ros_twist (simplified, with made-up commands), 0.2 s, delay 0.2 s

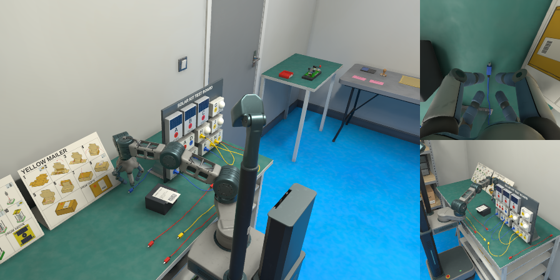R 682 -4 68, 3 -14 -99, 85 -52 10, 40, tips 0 -29 157, 28 0 158, 0 30 158, -30 0 157. Base. Camera -444 914 1214, 49 -69 -53, -80 -60 4

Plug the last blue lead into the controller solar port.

twist: {linear: {x: 0.001, y: -0.002, z: 0.002}, angular: {x: 0.03, y: 0.02, z: 1.76}}
gripper: {position: 0.040}
thumb: {thumb_x: 0.000, thumb_y: 0.000, thumb_z: 0.000}
index: {index_x: 0.000, index_y: 0.000, index_z: 0.000}
middle: {middle_x: 0.000, middle_y: 0.000, middle_z: 0.000}
ring: {ring_x: 0.000, ring_y: 0.000, ring_z: 0.000}
cmd_vel: {linear: {x: 0.000, y: 0.000}, angular: {z: 0.00}}
